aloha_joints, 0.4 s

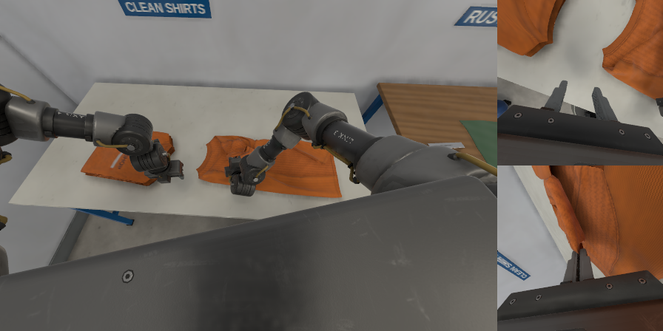R joints 68 -1 -138 91 -12 -79 69, 518 -17 67, 84 12 -53, -54 13 -83, 3. L joints 89 25 -125 115 -59 -25 -10, 449 213 142, 17 4 -98, -10 -99 -5, 48. Torso joints 889. Base. Head -12 62. Camera 113 -13 766, 46 -10 -88, -21 -98 0
[1.555, 0.445, -2.186, 2.012, -1.026, -0.437, -0.177, 0.43, 1.184, -0.014, -2.416, 1.583, -0.212, -1.379, 1.203, 0.02, 0.889, 0.000, 0.000, 0.000, -0.209, 1.082]

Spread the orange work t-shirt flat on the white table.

[1.555, 0.445, -2.186, 2.012, -1.026, -0.437, -0.177, 0.43, 1.169, -0.030, -2.432, 1.557, -0.201, -1.376, 1.207, 0.00, 0.889, 0.000, 0.000, 0.000, -0.208, 1.081]
